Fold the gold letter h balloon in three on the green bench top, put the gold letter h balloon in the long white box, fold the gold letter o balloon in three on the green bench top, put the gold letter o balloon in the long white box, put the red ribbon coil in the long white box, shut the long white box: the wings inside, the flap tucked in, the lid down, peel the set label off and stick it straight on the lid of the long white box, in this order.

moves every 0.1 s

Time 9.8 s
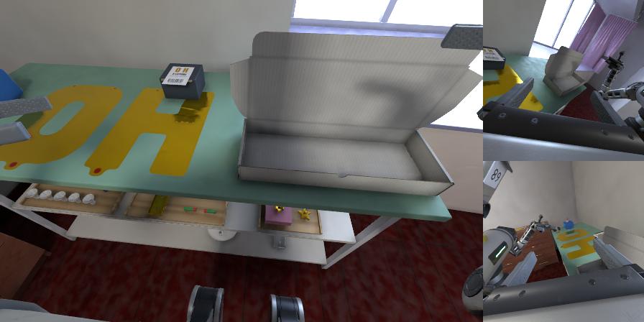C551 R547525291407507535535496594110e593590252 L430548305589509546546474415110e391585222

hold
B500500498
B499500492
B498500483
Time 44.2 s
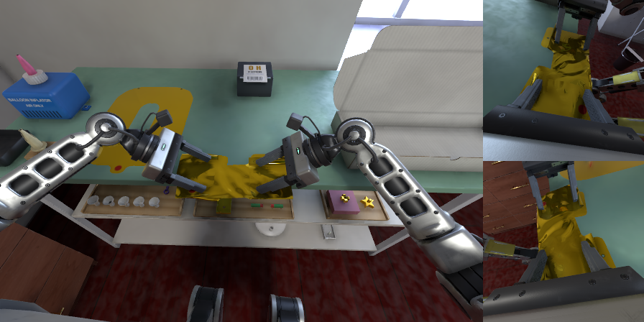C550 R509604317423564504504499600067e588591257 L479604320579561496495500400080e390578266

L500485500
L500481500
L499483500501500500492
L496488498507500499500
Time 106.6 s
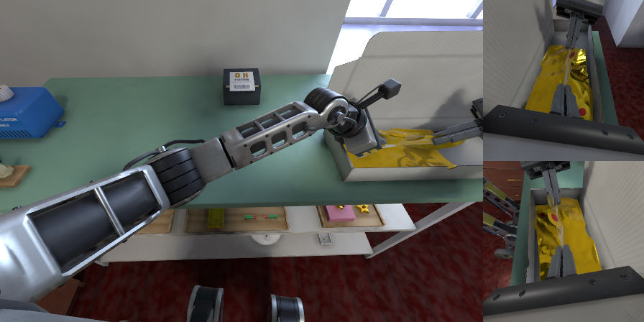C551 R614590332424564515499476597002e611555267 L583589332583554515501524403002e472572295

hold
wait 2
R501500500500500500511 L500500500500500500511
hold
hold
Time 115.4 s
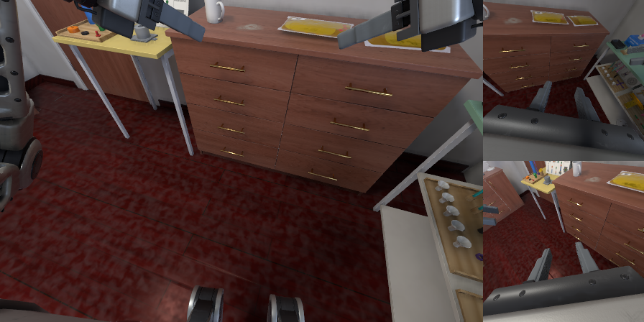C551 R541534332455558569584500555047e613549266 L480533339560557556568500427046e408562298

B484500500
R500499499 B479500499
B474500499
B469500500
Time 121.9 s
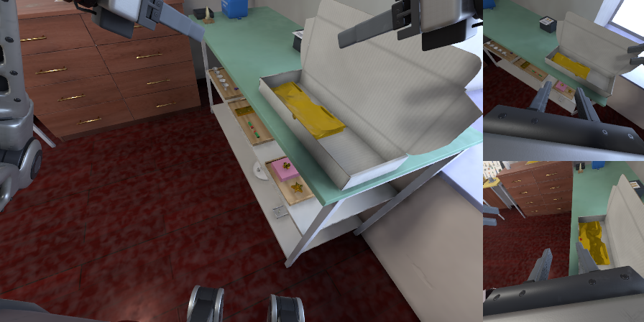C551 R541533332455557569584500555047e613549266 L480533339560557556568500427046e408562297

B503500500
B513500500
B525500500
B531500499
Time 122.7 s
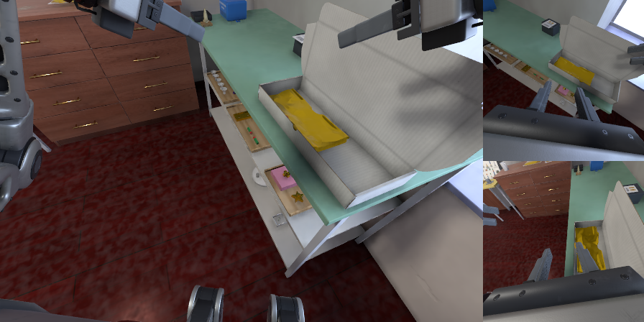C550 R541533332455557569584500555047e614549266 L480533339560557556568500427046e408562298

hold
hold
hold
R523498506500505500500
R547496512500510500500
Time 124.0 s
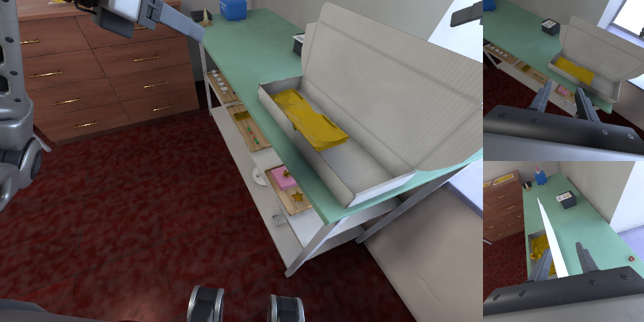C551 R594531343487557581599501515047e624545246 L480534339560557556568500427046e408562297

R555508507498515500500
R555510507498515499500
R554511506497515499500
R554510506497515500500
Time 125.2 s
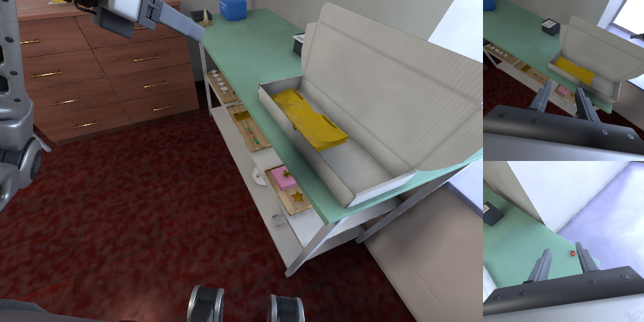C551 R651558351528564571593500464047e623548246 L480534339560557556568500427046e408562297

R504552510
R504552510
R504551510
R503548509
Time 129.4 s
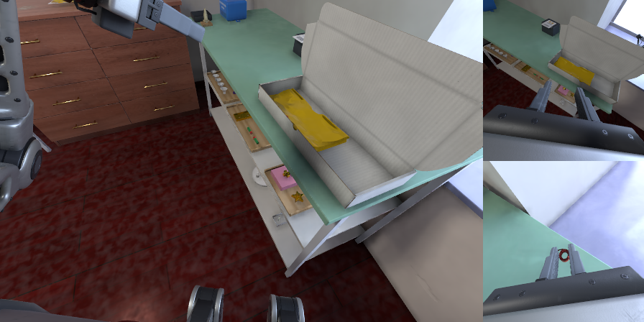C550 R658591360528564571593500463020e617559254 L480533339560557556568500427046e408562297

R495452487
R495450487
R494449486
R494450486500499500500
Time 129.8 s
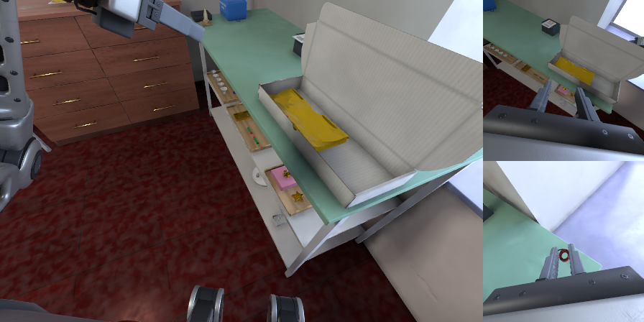C551 R655566353528564571593500463019e622551247 L480534339560557556568500427046e408562297

R493452486
R489454487500498500500
R483459489500496500500
R476465490501494500500
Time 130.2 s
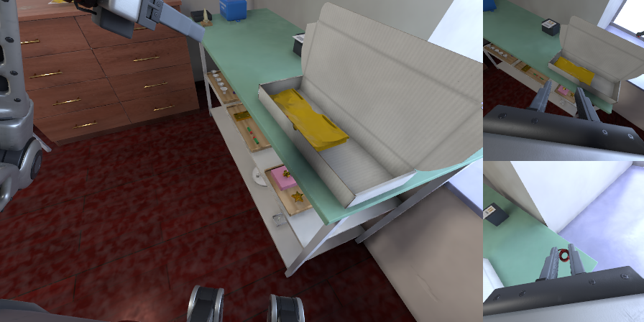C551 R649547348525564573595500467019e624545245 L480534339560557556568500427046e408562297

R468471491502492500500
R460477493502490500500
R453482495502488500500
R448486495502486501500
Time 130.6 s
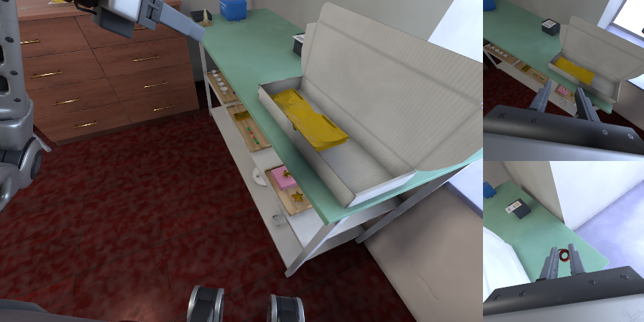C551 R630537345513561578599500483019e625543242 L480534339560557556568500427046e408562297

R447487495502485501500
R447488495502485500500
R446488495503485500500
R446488495503486500500
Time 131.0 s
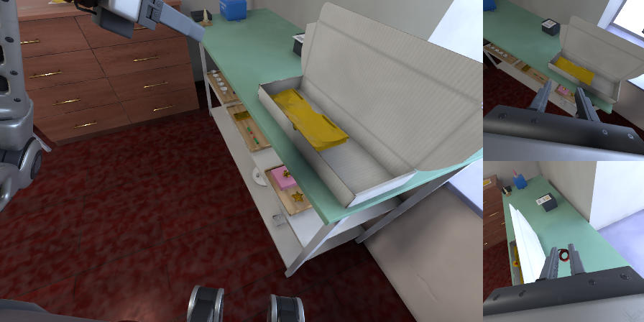C551 R606532343495558581600500505019e625543242 L480534339560557556568500427046e408562297

R446490494502486500500
R446493493501486500500
R446497491501486500500
R447499490501487501500
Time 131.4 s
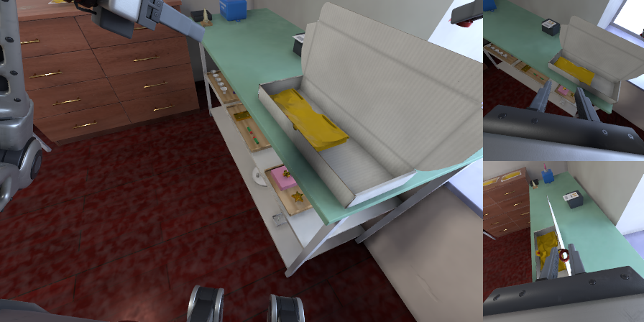C551 R585529340481557580597499524019e623544248 L480534339560557556568500427046e408562297

R447503489500488501500
R447505489499488500500
R447506488499488500500
R447506487500488500500
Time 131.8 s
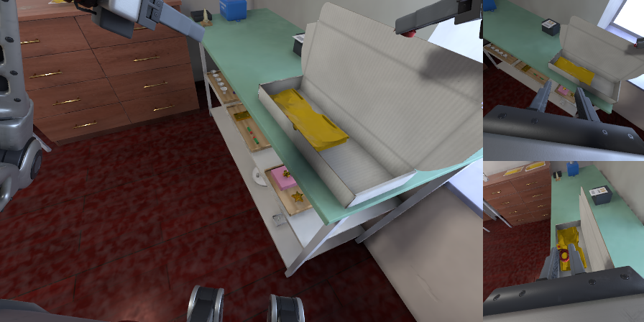C551 R558531335465557574590500543019e620546256 L480534339560557556568500427046e408562297

R447507487500488500500
R451506489499488500500
R470504493499493500500
R490501497
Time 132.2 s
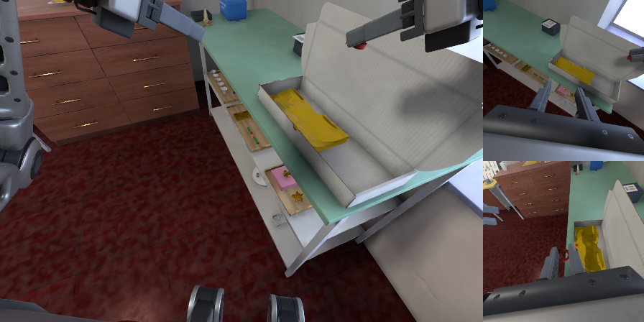C551 R542533331456558569584500554020e614548265 L480534339560557556568500427046e408562297

hold
hold
hold
B496500506
B491500517
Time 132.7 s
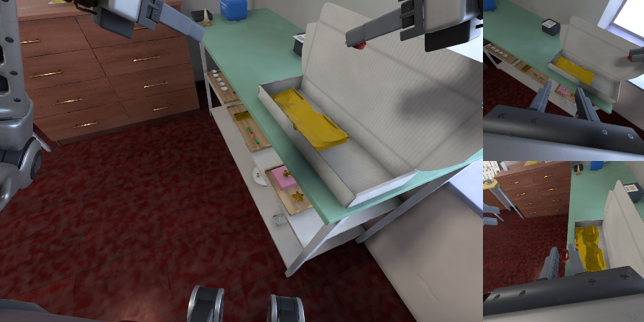C551 R542533331455557569584500554020e614548265 L480534339560557556568500427046e408562296

B484500530
R499500500 B478499541
L499499499 B473499551
L499499499 B469498559
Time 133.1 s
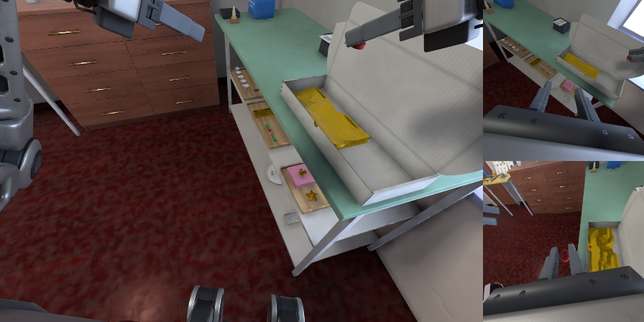C551 R542534331455557569584500554020e614548265 L480533339560557556568500427046e408562297

R499500500 B466498566
B463497571
R499499500500499500500 L499500500 B461497574
B461497574
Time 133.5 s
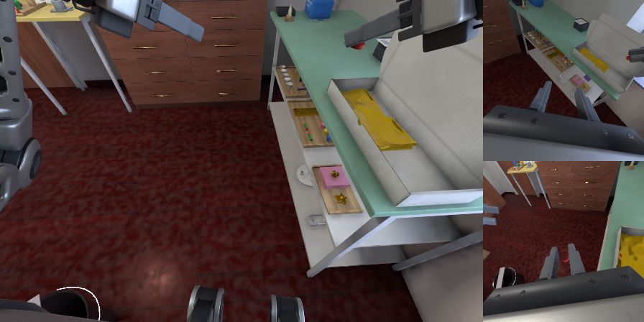C551 R541534331455558568584500555020e612548267 L479533339560557556568500427046e406562292

B462498573
B463498571
B466498566
L501500500 B470498558
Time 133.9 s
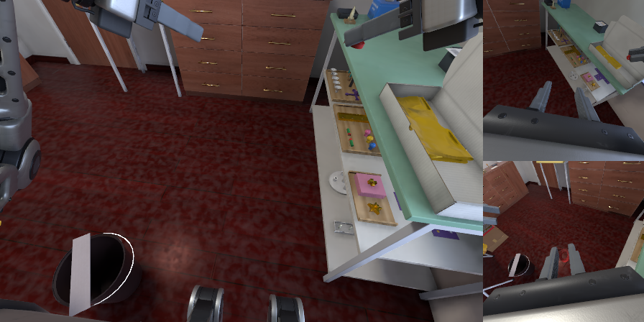C550 R541533331455558568583500555020e614548266 L479533339560557556568500427046e408562297

R501501500 B474498549
B479499540
R501500500 L501500500 B485500529
B491500517
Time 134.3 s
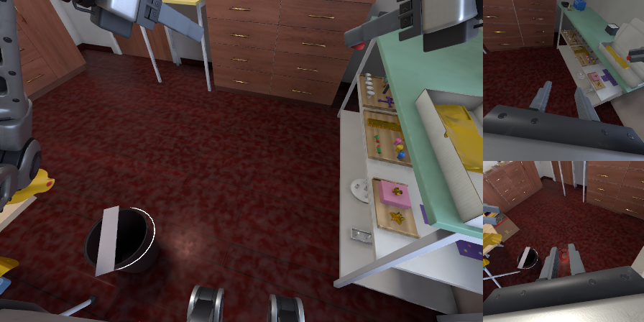C550 R541533331455558568583500555020e614548266 L479533339560557556568500427046e408562297

R502501500 L502501501 B498500506
B505500500
B513500499
B521500500
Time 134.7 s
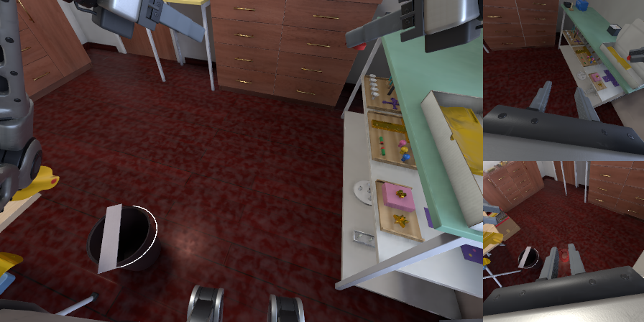C550 R542533331455557568583500555020e614548265 L480533339560557556568500427046e408562298

R500500501 B529500500
B536500499
B542500499
B548500499
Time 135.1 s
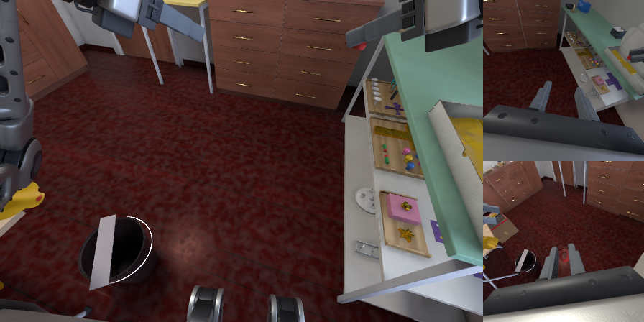C550 R542533331455557568583500555020e614548265 L480533339560557556568500427046e408562298

B554500500
B559500499
B562500499
B565500499
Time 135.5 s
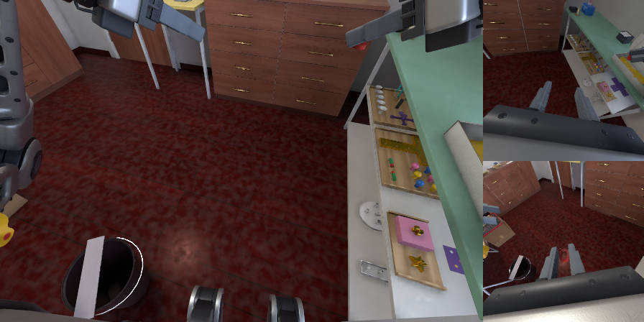C551 R542533331455558568583500555020e614548265 L480534339560557556568500427046e408562297

B568500499
B569500499
B569500499
B568500499
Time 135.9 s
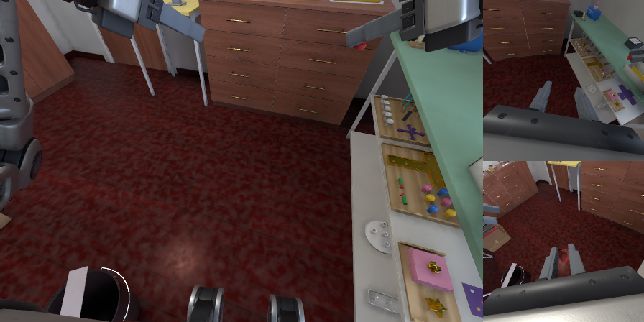C551 R542533331455558568583500555020e615548269 L480534339560557556568500427046e409562301

B567500499
B565500499
B562500499
B557500499
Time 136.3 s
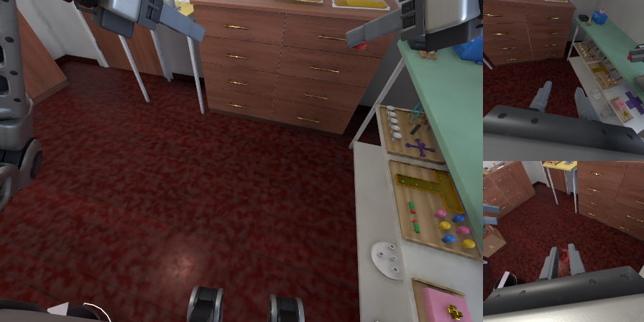C551 R542533331455558568583500555019e615548268 L480534339560557556568500427046e409562301

R500500500501501500500 B552500499
B546500499
R500500499500500500500 B540500500
B534500500
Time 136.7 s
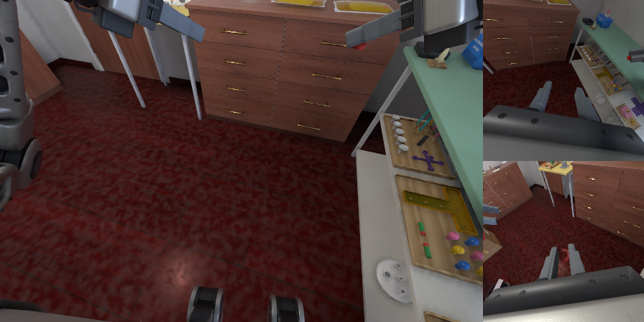C551 R542534331455557569584500555019e614548267 L480534339560557556568500427046e409562299

B527500499
R500499500 B519500499
B511500500
hold
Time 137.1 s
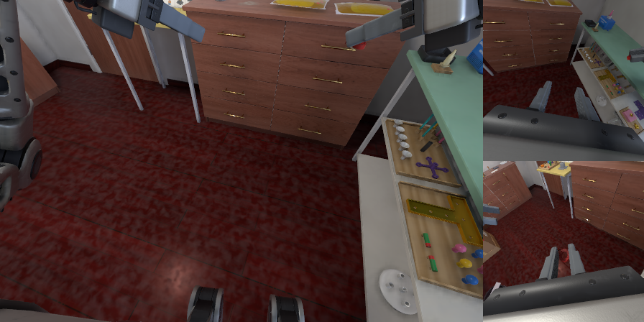C551 R542533331455557569584500555019e614548265 L480534339560557556568500427046e408562297

hold
hold
B501500498
B502500493
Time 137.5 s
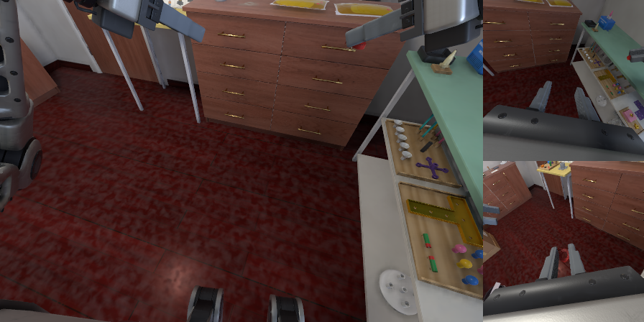C550 R542533331455557569584500555019e614548265 L480534339560557556568500427046e408562297

B503500487
B504500482
B504500476
R501500500 B505500470
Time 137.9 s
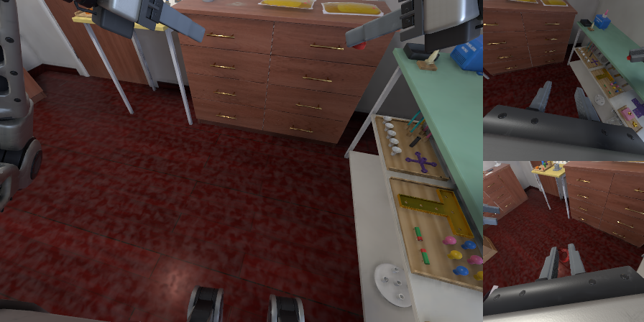C551 R542533331455557569584500555019e614548265 L480534339560557556568500427046e408562297

L501500500 B506500464
B507500459
B508499454
B508499449
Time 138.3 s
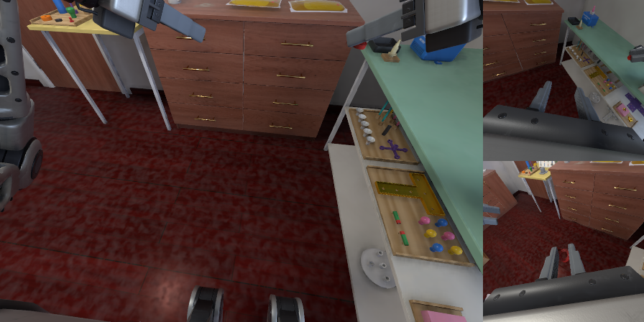C551 R542533331455557569584500555019e614548265 L480534339560557556568500427046e409562298

L501500500 B509500444
B510500440
R500500500 B511499436
B511499432
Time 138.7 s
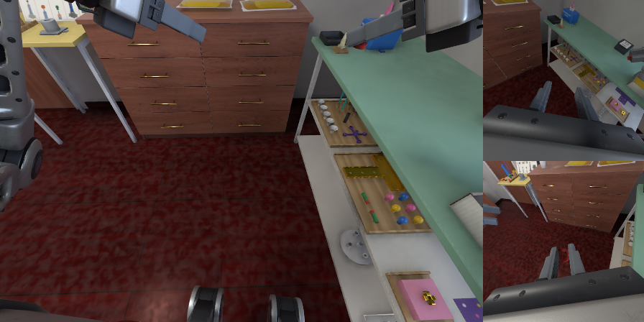C551 R542533331455557569584500555019e616548262 L480534339560557556568500427046e411562300

R501500500 B511499429
B512499426
B513499423
L501500500 B513499421
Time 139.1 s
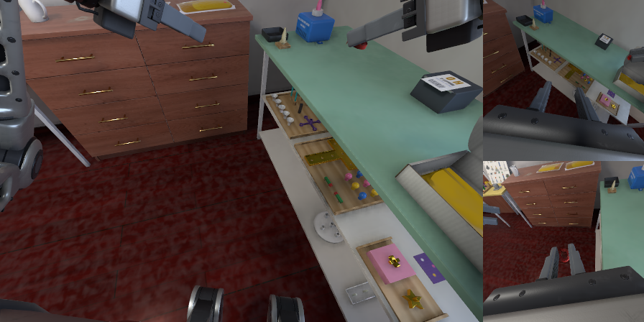C551 R542533331455557569584500555019e614548265 L480534339560557556568500427046e409562297

B513499420
B513499418
B513499417
B514499417
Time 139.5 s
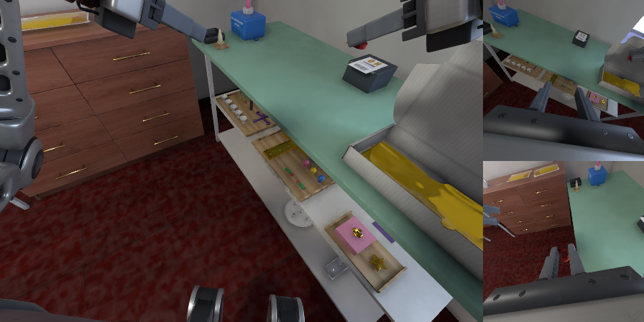C551 R542533331455557569584500555019e614548265 L480534339560557556568500427046e409562298

B514499417
B513499417
B513499418
B513499420
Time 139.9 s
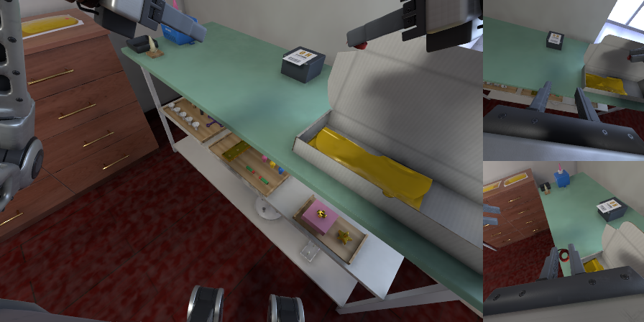C550 R542533331455557569584500555019e614548265 L480534339560557556568500427046e409562298

B513499421
B513499423
B512499426
B512500429
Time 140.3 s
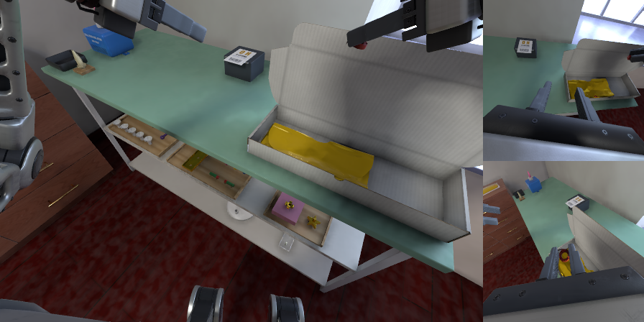C551 R542533331455557569584500555019e614548265 L480534339560557556568500427046e409562298

B511500432
B510499435
B510499439
B510500444
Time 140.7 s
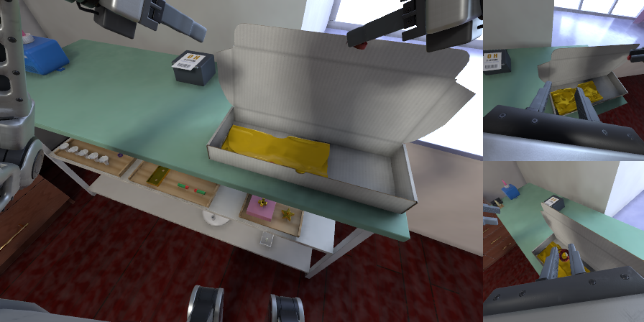C551 R542533331455557569584500555019e615548263 L480534339560557556568500427046e411562300

L499500500 B509500448
B507499453
B506499458
L499500500 B506500464
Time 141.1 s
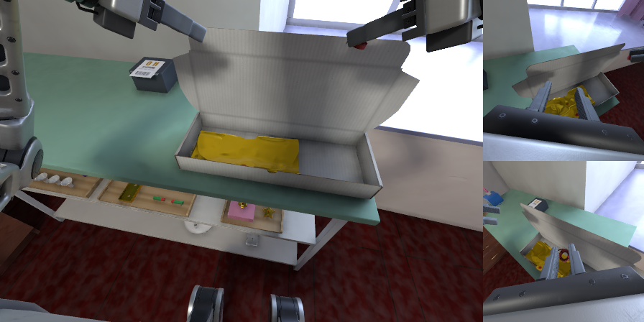C551 R542533331455557569584500555019e614548265 L480534339560557556568500427046e408562298

R499500500 B505500469
B504500475
B503500480
R499500500 B503500486
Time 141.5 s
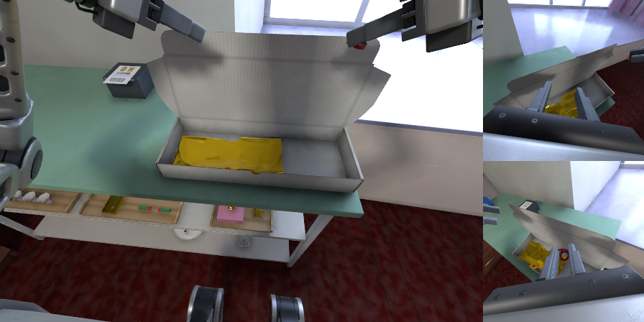C551 R542533331455557569584500555019e615548264 L480534339560557556568500427046e409562298

L499500500 B502500492
hold
R499500500
hold
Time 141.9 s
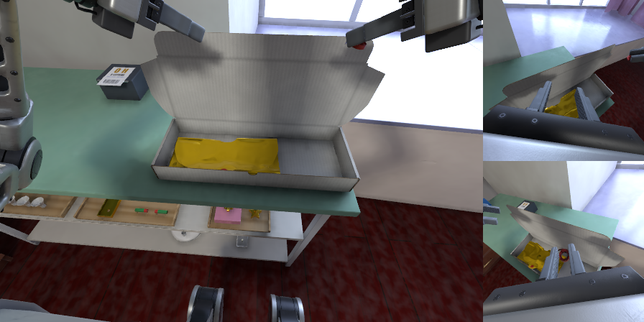C551 R542533331455557569584500555019e614548265 L480534339560557556568500427046e408562297

L500500500
hold
hold
R500518503498507499500 L489503501500505501500
R500536505496515499500 L478505502499510501500
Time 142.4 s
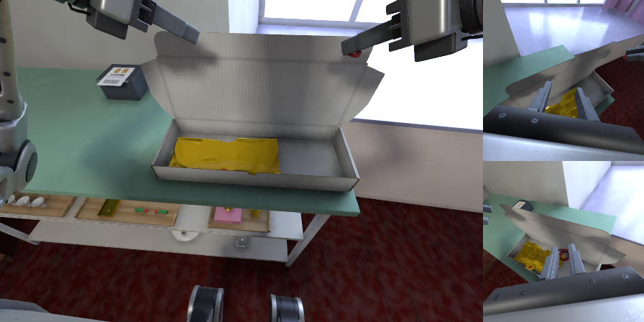C550 R542537331458558570586500551019e614549265 L478534339561558554566501425046e406563296

R499542506496518499500 L473506503499512501500
R500542506496518499500 L474506503499512501500
R501542505495517499500 L475506503499512501500
R500541505495517498500 L474506502499512501500
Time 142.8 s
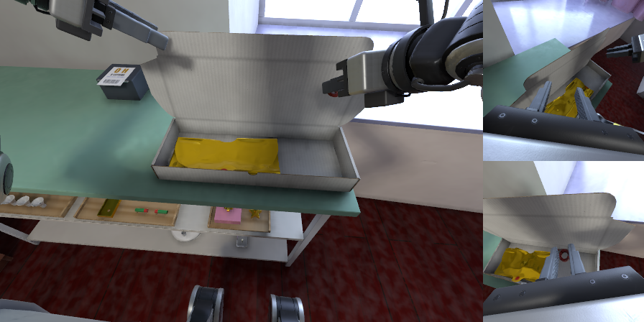C551 R542558334481564574597502523019e611556267 L465537341570560539549500413046e400564290

R500541505495518498500 L474505502499512501500
R500541505495518498500 L475505502500512501500
R501542506496516499500 L477505502500511501500
R500543507497513499500 L480505502499509502500e489491494
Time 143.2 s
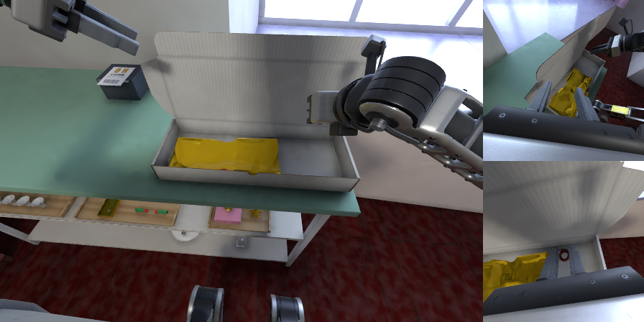C551 R542576337502569572600501497019e603564271 L454539342575561526533500405046e396564288

R501546509498509499500 L487503501499506501500e490491495
R501547511499505500500 L492502500500503501500
R501544512
R501537510500500500500
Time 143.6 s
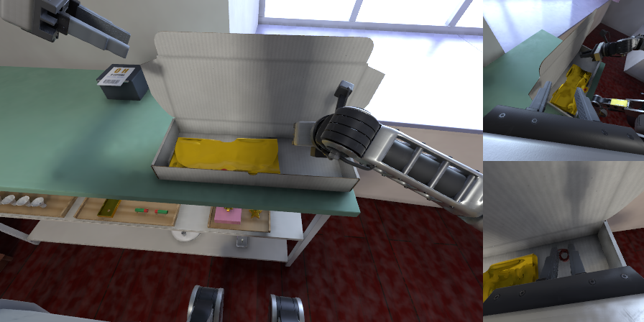C551 R542596342507571570600500490019e600572268 L451540342575562522528500404046e393561286

R501528506
R500519502
R500509500
R500502500
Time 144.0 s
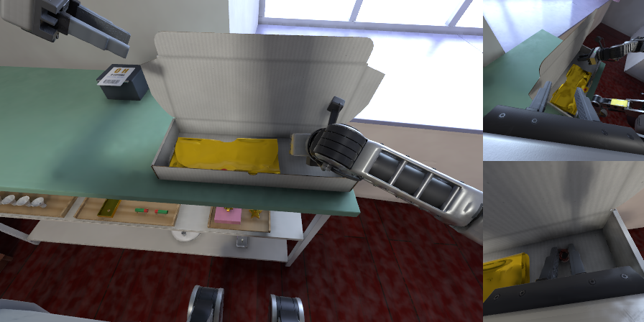C551 R542603343507571571600500490019e599575266 L451540342575562523528500404046e393561286

hold
hold
R500500500500500500510
R500500500500500500506
hold
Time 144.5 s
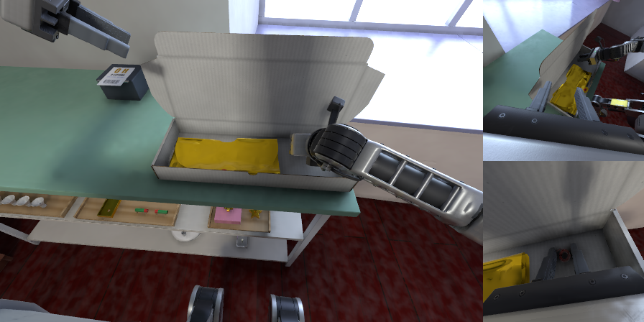C551 R542603343507571571600500490025e599575266 L451540342575562523529500404046e393561286

hold
R500500500500500500516
hold
hold
